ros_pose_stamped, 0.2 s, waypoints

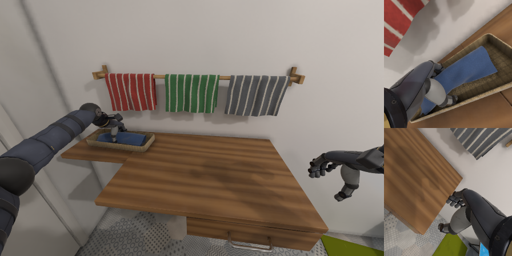R 450 -340 901, 0 0 -100, 98 18 0, 60, tips 15 9 124, 21 84 125, 4 84 126, -12 85 121, -28 87 109. L 736 437 822, 0 0 -100, -100 3 0, 60, tips 15 -10 124, 21 -84 126, 4 -86 125, -12 -84 122, -28 -87 109. Base. Head 5 28. Camera 141 8 1227, 88 8 -47, 9 -100 0
right_pose: {position: {x: 0.4500, y: -0.3398, z: 0.9015}, orientation: {x: -0.641, y: -0.767, z: -0.002, w: 0.001}}
right_gripper: {position: 0.0597}
right_thumb: {thumb_x: 0.0153, thumb_y: 0.0094, thumb_z: 0.1243}
right_index: {index_x: 0.0210, index_y: 0.0844, index_z: 0.1252}
right_middle: {middle_x: 0.0040, middle_y: 0.0838, middle_z: 0.1255}
right_ring: {ring_x: -0.0122, ring_y: 0.0851, ring_z: 0.1211}
right_little: {little_x: -0.0278, little_y: 0.0871, little_z: 0.1094}
left_pose: {position: {x: 0.7365, y: 0.4372, z: 0.8219}, orientation: {x: -0.695, y: 0.719, z: 0.001, w: 0.002}}
left_gripper: {position: 0.0604}
left_thumb: {thumb_x: 0.0152, thumb_y: -0.0098, thumb_z: 0.1242}
left_index: {index_x: 0.0206, index_y: -0.0841, index_z: 0.1255}
left_middle: {middle_x: 0.0041, middle_y: -0.0862, middle_z: 0.1247}
left_ring: {ring_x: -0.0124, ring_y: -0.0845, ring_z: 0.1215}
left_little: {little_x: -0.0276, little_y: -0.0871, little_z: 0.1095}
base: {forward: 0.0000, left: 0.0000, turn_left: 0.000}
head: {pan: 0.088, tilt: 0.489}

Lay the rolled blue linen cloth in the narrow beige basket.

right_pose: {position: {x: 0.4501, y: -0.3398, z: 0.9014}, orientation: {x: -0.641, y: -0.767, z: -0.002, w: 0.002}}
right_gripper: {position: 0.0594}
right_thumb: {thumb_x: 0.0154, thumb_y: 0.0095, thumb_z: 0.1243}
right_index: {index_x: 0.0209, index_y: 0.0846, index_z: 0.1251}
right_middle: {middle_x: 0.0041, middle_y: 0.0836, middle_z: 0.1254}
right_ring: {ring_x: -0.0122, ring_y: 0.0852, ring_z: 0.1211}
right_little: {little_x: -0.0276, little_y: 0.0865, little_z: 0.1093}
left_pose: {position: {x: 0.7366, y: 0.4372, z: 0.8227}, orientation: {x: -0.695, y: 0.719, z: 0.001, w: 0.002}}
left_gripper: {position: 0.0606}
left_thumb: {thumb_x: 0.0152, thumb_y: -0.0096, thumb_z: 0.1242}
left_index: {index_x: 0.0207, index_y: -0.0850, index_z: 0.1253}
left_middle: {middle_x: 0.0041, middle_y: -0.0852, middle_z: 0.1248}
left_ring: {ring_x: -0.0125, ring_y: -0.0844, ring_z: 0.1214}
left_little: {little_x: -0.0275, little_y: -0.0870, little_z: 0.1095}
